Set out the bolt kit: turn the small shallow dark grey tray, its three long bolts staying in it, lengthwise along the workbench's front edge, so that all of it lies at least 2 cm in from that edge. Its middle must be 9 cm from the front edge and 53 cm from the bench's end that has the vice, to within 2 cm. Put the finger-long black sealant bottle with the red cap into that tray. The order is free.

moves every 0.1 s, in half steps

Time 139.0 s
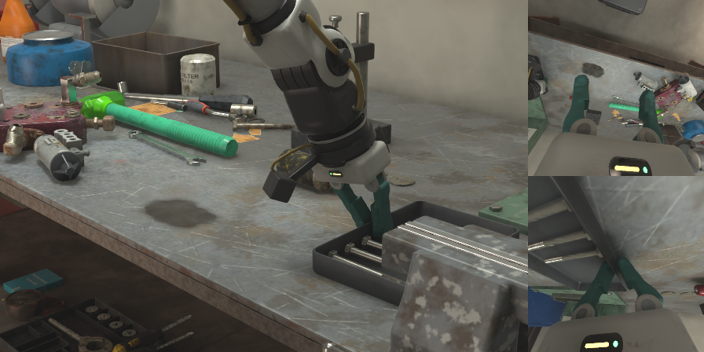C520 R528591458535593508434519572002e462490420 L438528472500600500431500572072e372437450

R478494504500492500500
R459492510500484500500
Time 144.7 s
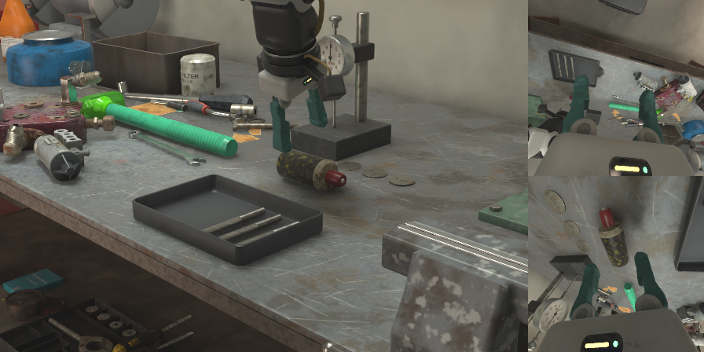C520 R509577501511595530431529434051e461505422 L438527472500600500431500573072e372437450

R498498500500500498503
R498498498500500500503
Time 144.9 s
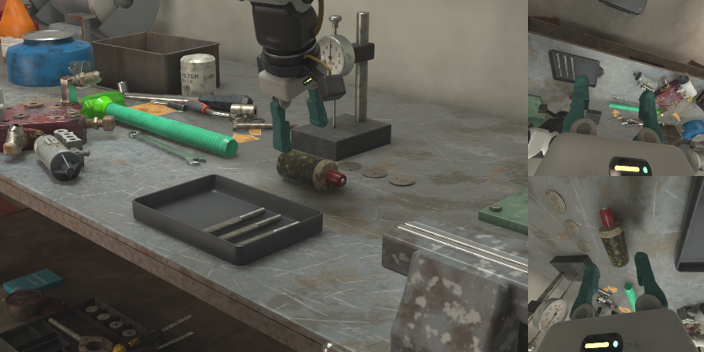C520 R509577501511595530431529434051e461505423 L438528472500600500431500572072e372437450

R498498498500500500503
R498498498500500500503
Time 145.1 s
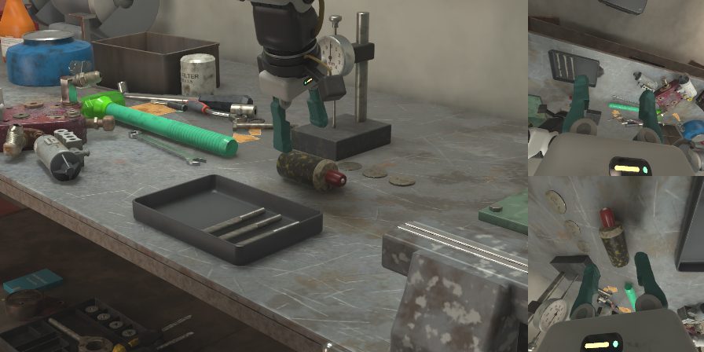C520 R509577501511595530431529434051e461505423 L438528472500600500431500572072e372437450

R496498498500500500503
hold
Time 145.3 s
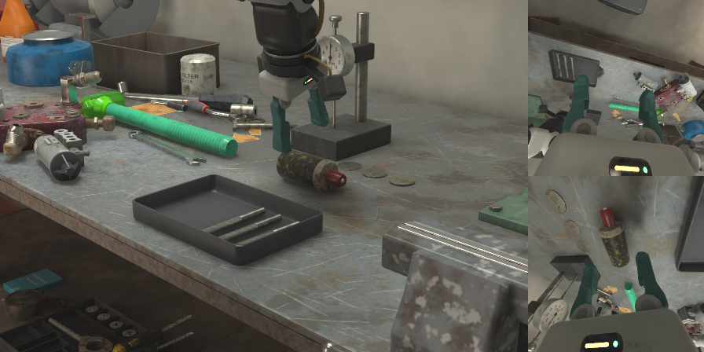C520 R509577501511595530431528434054e461505423 L438528472500600500431500572072e372437450

hold
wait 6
R496496496
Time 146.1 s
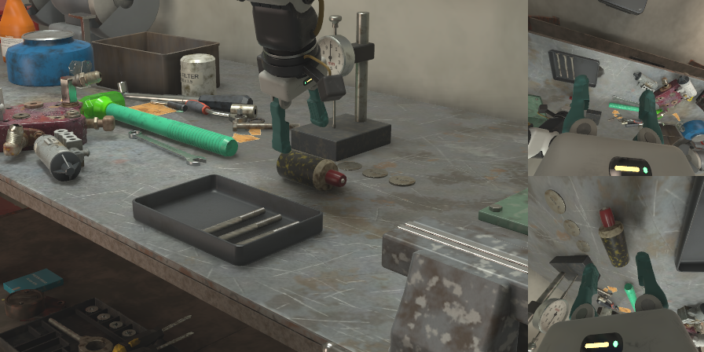C520 R509577501511595530431528434054e461505423 L438528472500600500431500572072e372437450

hold
hold
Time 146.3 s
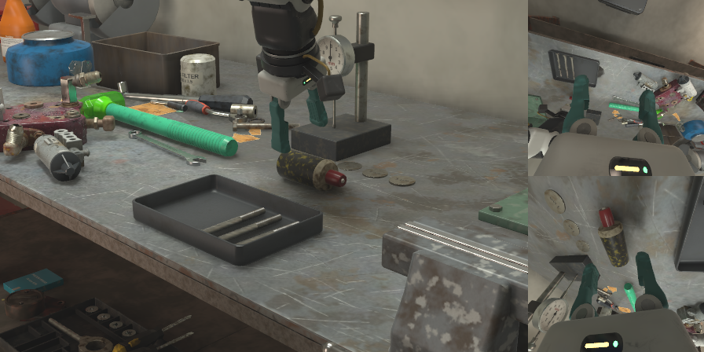C520 R508577501511595530431528434054e461505422 L438528472500600500431500572072e372437450

hold
R498504498504500496500
R498514500507500491500
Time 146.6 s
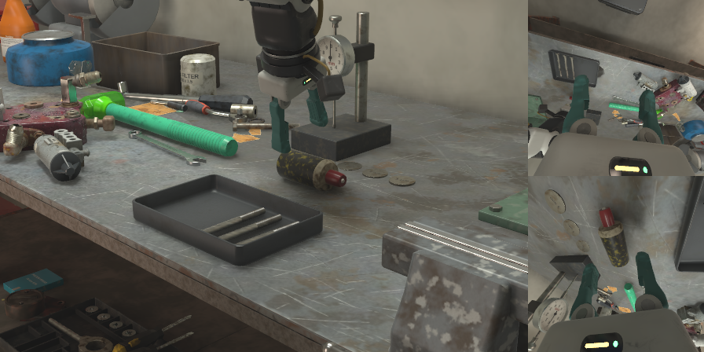C520 R509577501512595530431530434054e461504422 L438528472500600500431500572072e372437450

R498526504513500487500
R499532508516500484500
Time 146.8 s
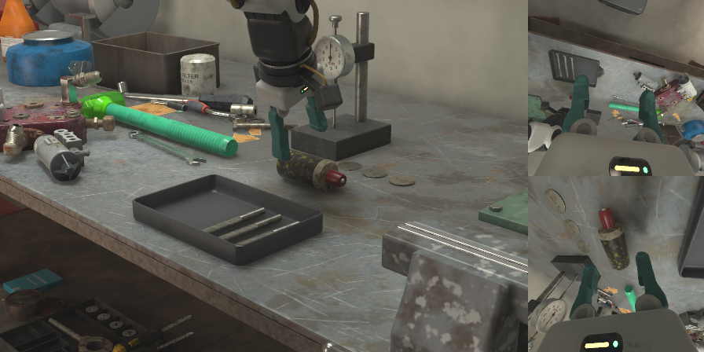C520 R509580501516593534432535435054e463503421 L438528472500600500431500572072e372437450

R499536508514500484500
R499534510511500489500
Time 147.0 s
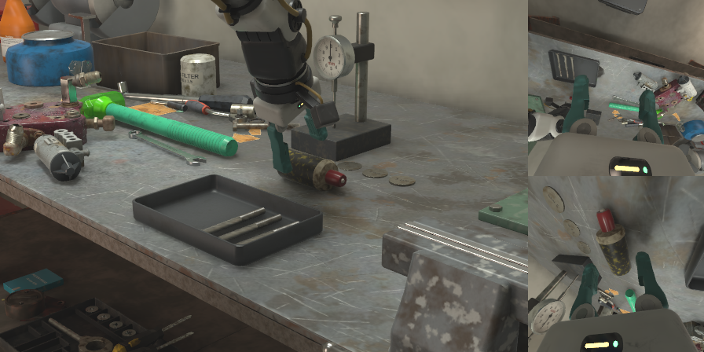C520 R509584502521590539434542437054e463503420 L438528472500600500431500572072e372437450

R501530510507500493500
R503524508
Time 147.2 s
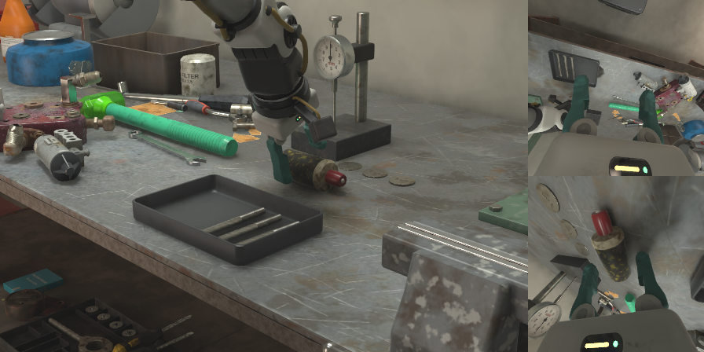C520 R509587503523588541436545438054e462506421 L438528472500600500431500572072e372437450

R503516506
R502508504
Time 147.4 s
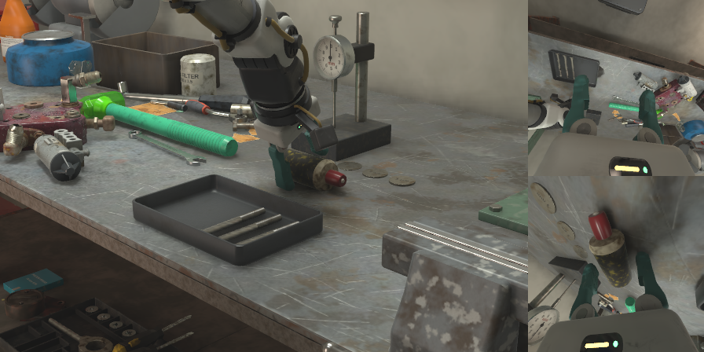C520 R510589504523588541436546439054e461509422 L438528472500600500431500572072e372437450

R500504500
hold
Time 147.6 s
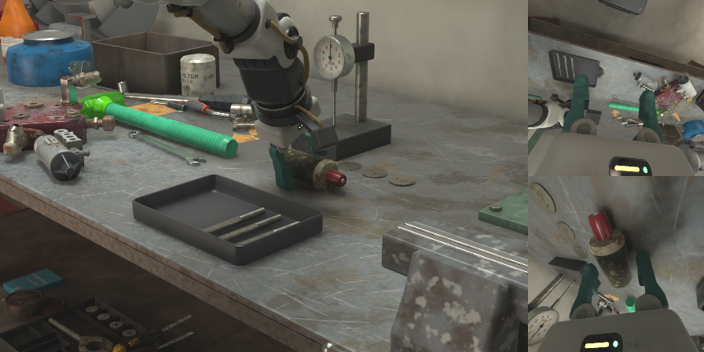C520 R510589504523588541436545438054e460511422 L437527472500600500431500573072e372437450

R500504500
R500504500500500498460
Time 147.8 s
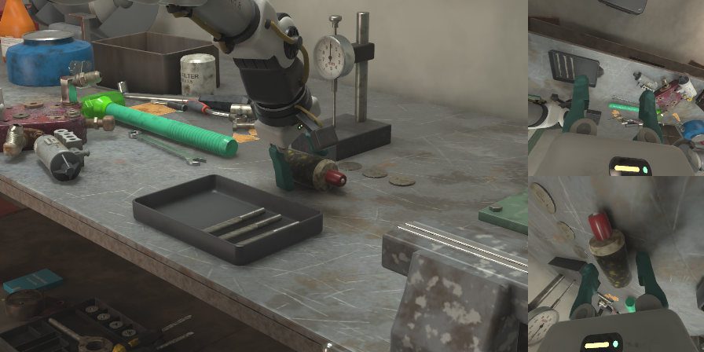C520 R510589504523588541436545438054e460511422 L438528472500600500431500573072e372437451

R500504500502500498460
R500504500502500498460
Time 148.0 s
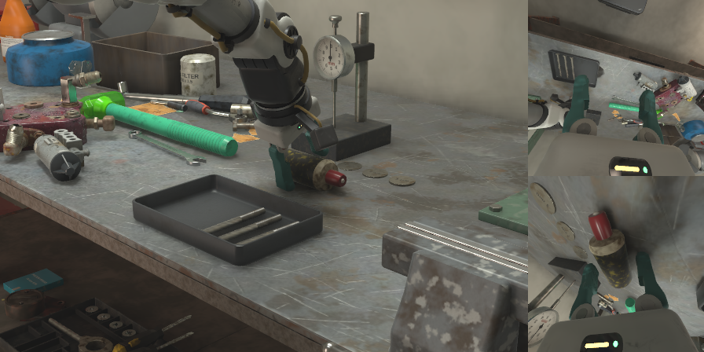C520 R510589504523588541436545438051e460510422 L438527472500600500431500572072e372437451

R502504500502500500460
R498502498500500500490
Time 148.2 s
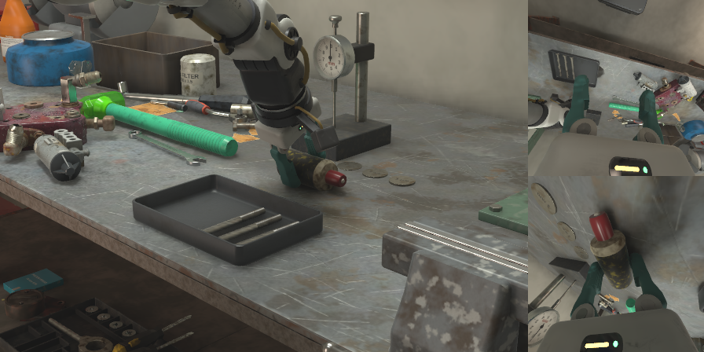C520 R510589505524588541436546439037e460511422 L438528472500600500431500572072e372438451

R498502498500500500490
R496496498500498500490
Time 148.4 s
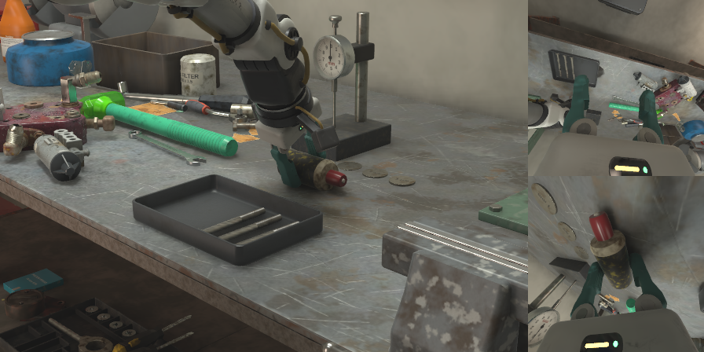C520 R510589505524588541436546439036e460511422 L438528472500600500431500572072e372437451

R493486495500500500490
R491470493500500500500
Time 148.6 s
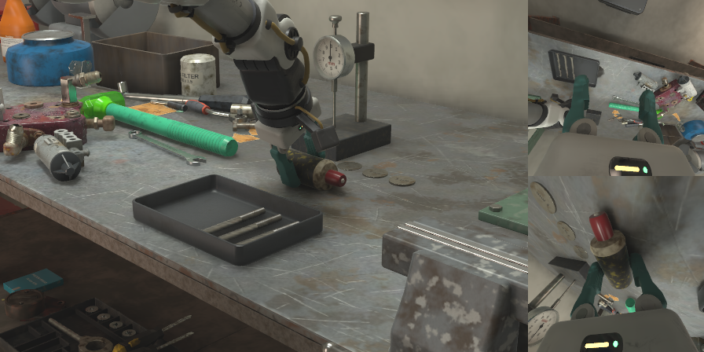C520 R510589505523588541436546439036e461509422 L438528472500600500431500573072e372437451

R489454489e522452484
R487454489
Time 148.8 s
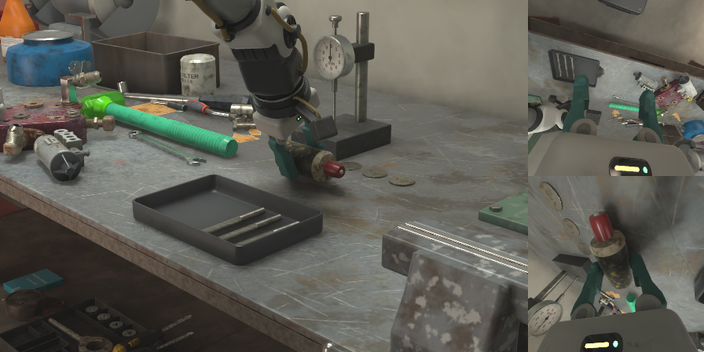C520 R509585504524588541436546439036e463504420 L438528473500600500431500572072e372437450

R489462489
R493474493
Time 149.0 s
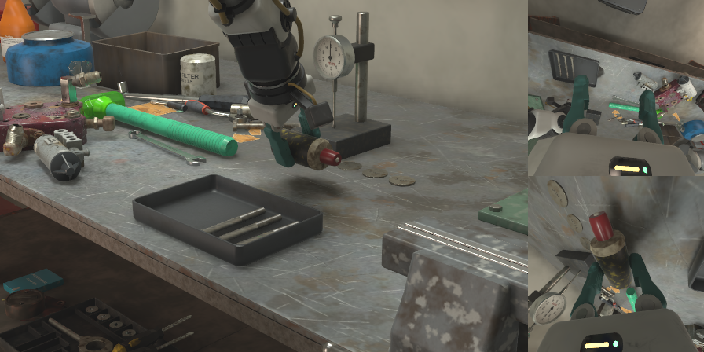C520 R508581503524588542436546439036e464499419 L438527472500600500431500572072e372437450

hold
hold
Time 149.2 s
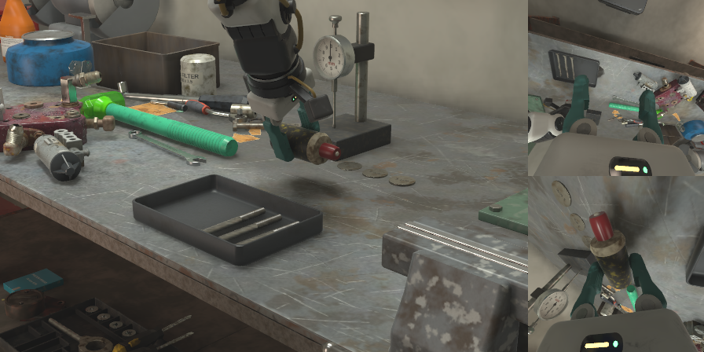C520 R508580502524588541436546439036e465498418 L438527472500600500431500572072e372438450

hold
hold
R493498495500506502500
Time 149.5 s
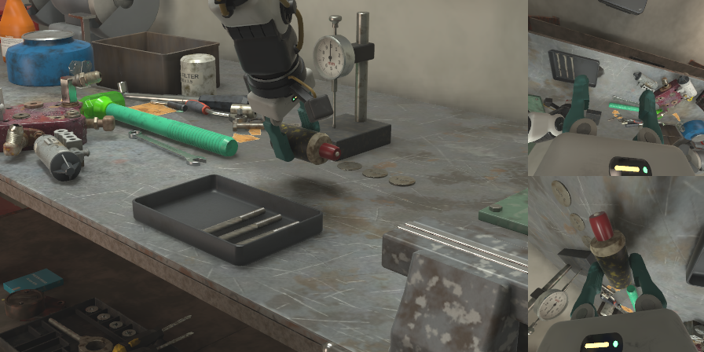C520 R508580502524588541436546439036e465498418 L438528472500600500431500572072e372438450

R489496491500512504500
R483496488501522508500
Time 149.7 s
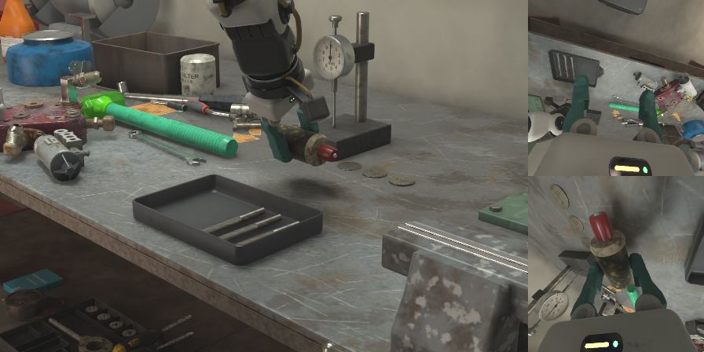C520 R507580502524588541433545441036e465497418 L438528472500600500431500572072e372438450

R478496486501528510500
R476498480501534512500
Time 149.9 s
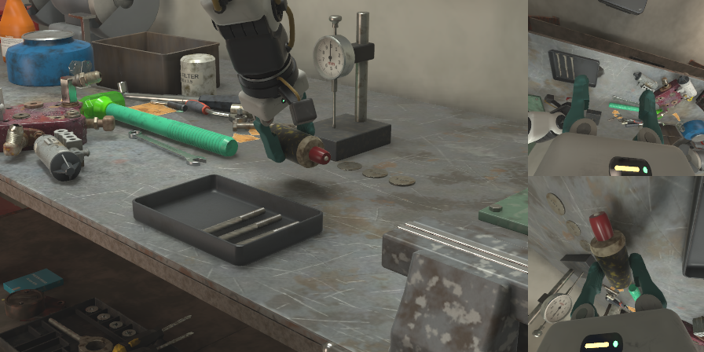C520 R505580501525589539426543448036e464494419 L438528472500600500431500572072e372438450

R476496478503536514500
R476496478503538514500
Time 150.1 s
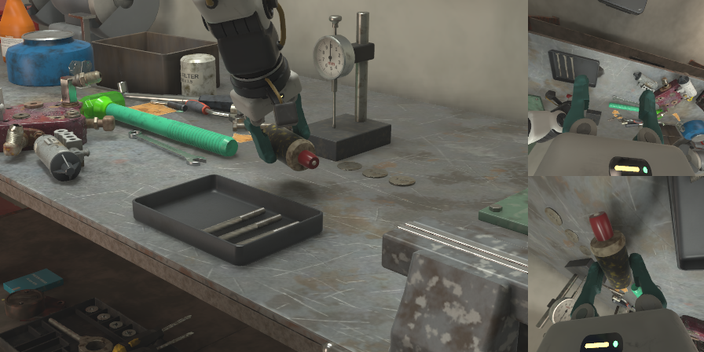C520 R503580499525590537418540458036e463490419 L438528472500600500431500572072e372438450

R478496478501538512500
R476496480501538512500
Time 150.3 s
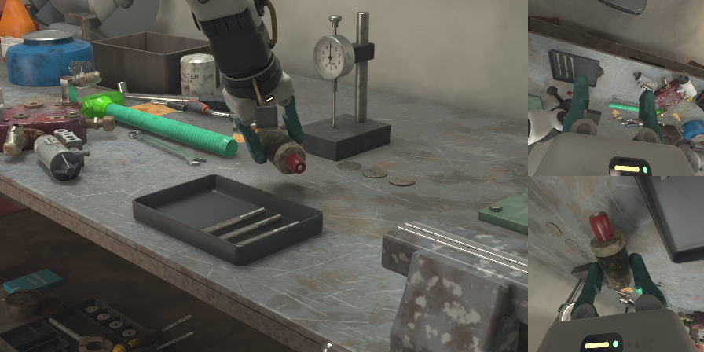C520 R501580496526590534412537470036e461487420 L438528472500600500431500572072e372438450

R476496480501536514500
R476496480501536514500
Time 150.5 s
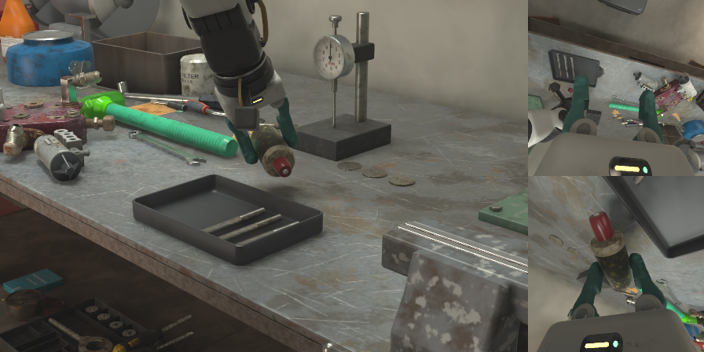C520 R499580495526591531407533482036e460485421 L438528472500600500431500572072e372438450

R476496478501536514500
R474496481501538512500
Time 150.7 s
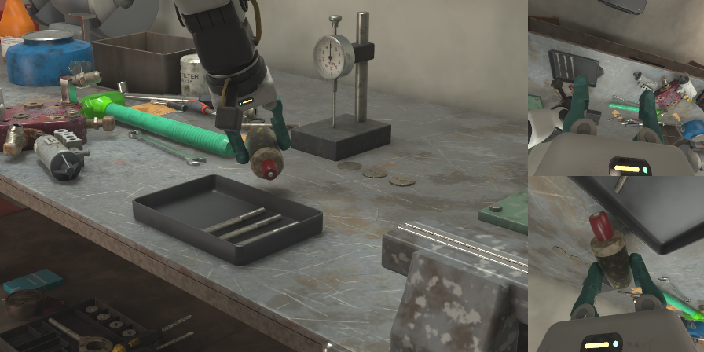C520 R497579493526592528404528494036e459482421 L438528472500600500431500573072e372438450

R474496479501538512500
R476496480501538512500
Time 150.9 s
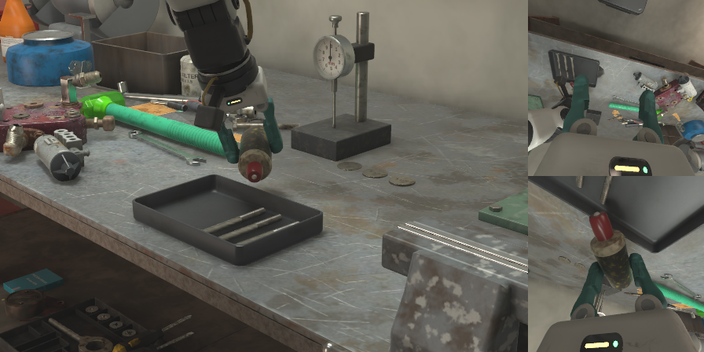C520 R494579491526593525403524507036e457480422 L438528472500600500431500572072e372438450

R476496480503536514500
R476496480503536514500
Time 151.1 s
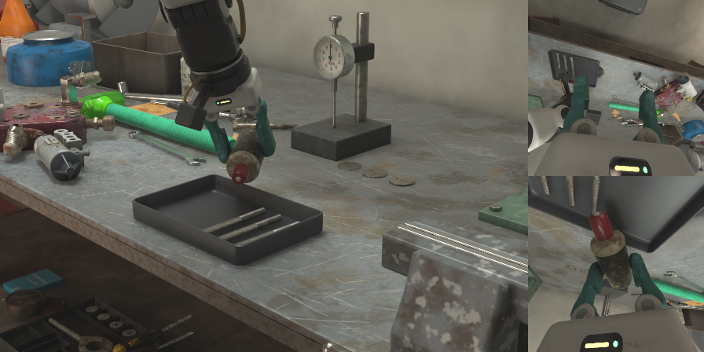C520 R492579489524594523404520520036e456478422 L438528472500600500431500572072e372438450

R476498478501538514500
R476496478501538514500
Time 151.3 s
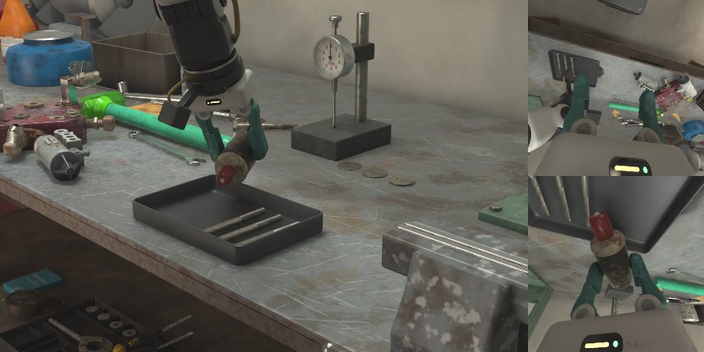C520 R490579487523595521407515533036e455476423 L438528472500600500431500572072e372438450

R476498480501536512500
R476496480501536512500e498490496
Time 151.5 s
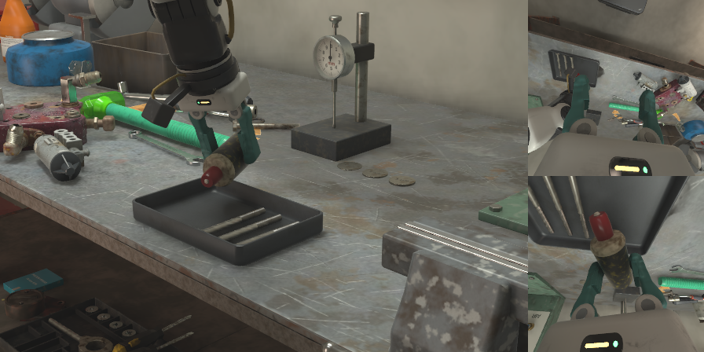C520 R487579485521596519411511545036e454475423 L438528472500600500431500572072e372438450

R476500480501536514500
R478508478500536516500
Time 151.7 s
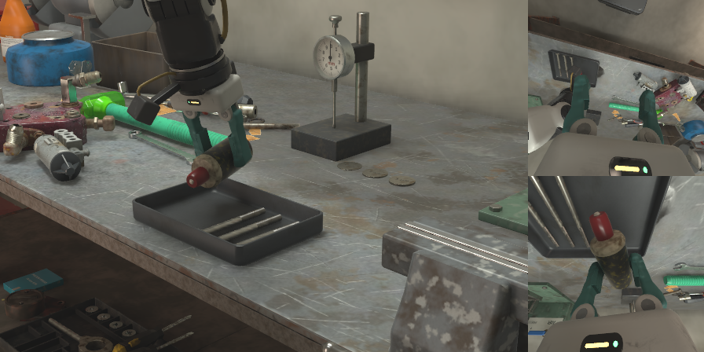C520 R485579483519597517417507555036e454474422 L438528472500600500431500572072e372438450

R478520482498534516500
R482532484496526515500
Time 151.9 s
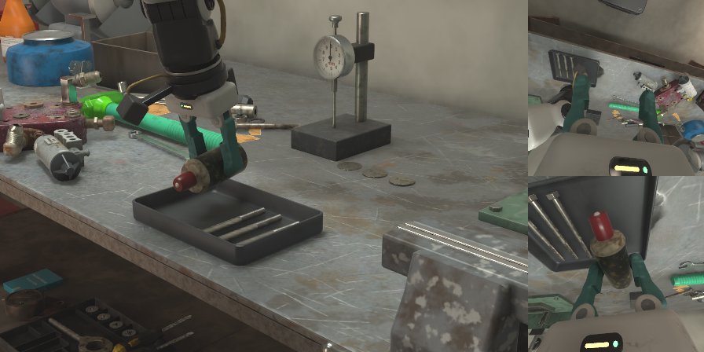C520 R483581481515598514424502565036e454475422 L438527472500600500431500572072e372438450

R487538489493518513500
R491534493495510509500
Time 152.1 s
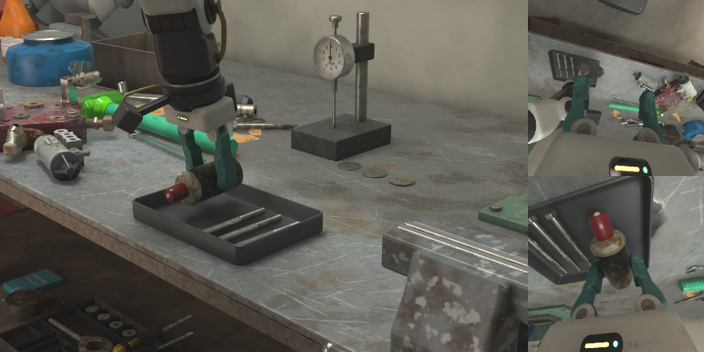C520 R482585480511599511429501570036e455478423 L438527472500600500431500572072e372438450

R496526496
R498514498500502500500
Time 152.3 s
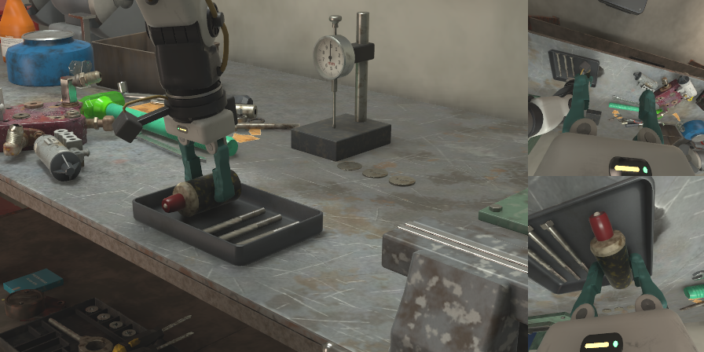C520 R481588480510599509430500572036e455480424 L438528472500600500431500572072e372438450

hold
R498502498
